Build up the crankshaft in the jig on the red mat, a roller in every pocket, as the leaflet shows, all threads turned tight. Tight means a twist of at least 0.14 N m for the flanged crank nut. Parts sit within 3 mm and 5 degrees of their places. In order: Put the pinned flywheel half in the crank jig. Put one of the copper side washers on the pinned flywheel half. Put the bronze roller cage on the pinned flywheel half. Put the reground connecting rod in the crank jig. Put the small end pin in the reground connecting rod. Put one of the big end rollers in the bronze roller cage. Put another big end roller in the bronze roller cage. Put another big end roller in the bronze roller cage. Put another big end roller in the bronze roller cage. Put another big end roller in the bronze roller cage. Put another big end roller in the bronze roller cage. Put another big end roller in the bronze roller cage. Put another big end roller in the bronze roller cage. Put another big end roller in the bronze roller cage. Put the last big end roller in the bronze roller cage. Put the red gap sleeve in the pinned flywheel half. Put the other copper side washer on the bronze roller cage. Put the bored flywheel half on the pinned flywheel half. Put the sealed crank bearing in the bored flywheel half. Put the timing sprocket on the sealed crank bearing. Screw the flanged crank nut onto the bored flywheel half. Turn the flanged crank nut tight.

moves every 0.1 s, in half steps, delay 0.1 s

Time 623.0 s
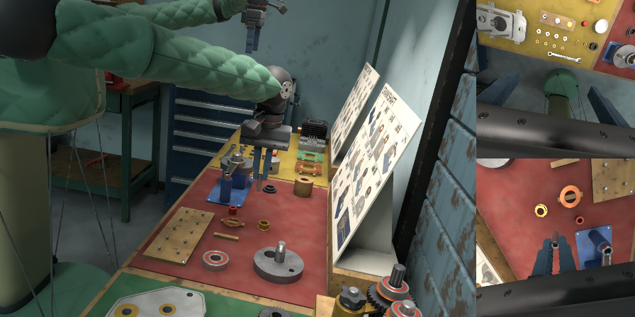C520 R519588471500600500402500521011e423505392 L515529593500600500481500402110e478497712

R433474564
R445488555
R458500541
R472512527
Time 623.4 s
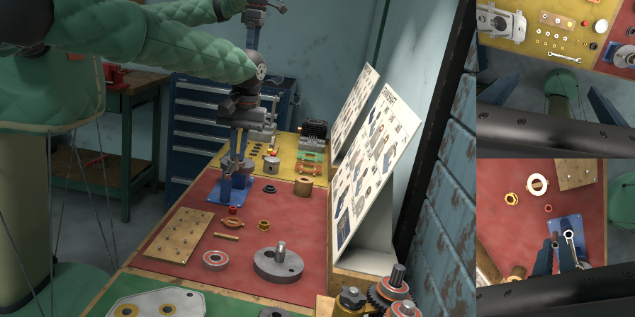C520 R506584484500600500402500521011e423503392 L515529593500600500481500402110e478497712

R484516513
R492512506
hold
hold
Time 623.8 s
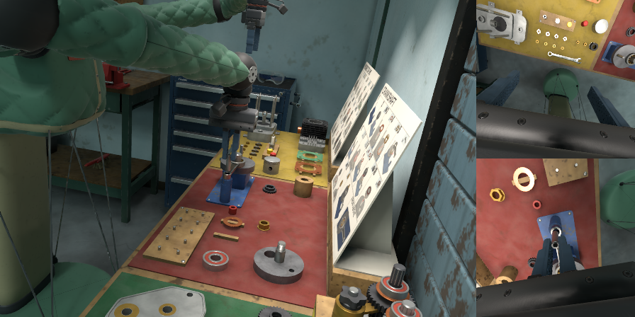C520 R504587486500600500402500521011e423504392 L515530593500600500481500402110e478497712

hold
R498498501
R497502503
R497504503
R498506501
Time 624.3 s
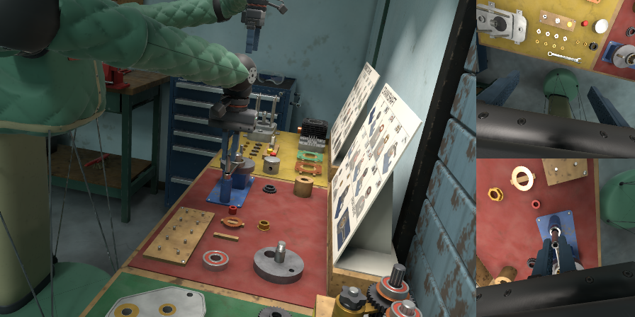C520 R503588487500600500402500521011e424505392 L515529593500600500481500402110e478497712

R498508501
R497508499
R497508499
R499508498
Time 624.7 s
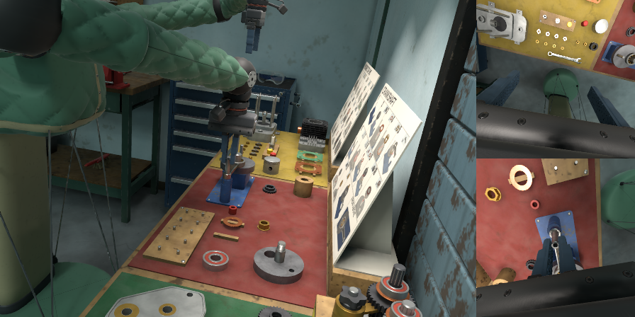C520 R503590487500600500402500521011e424506392 L515530593500600500481500402110e478497712

R500508500
R500508500
R498508501
R498508501e511502506
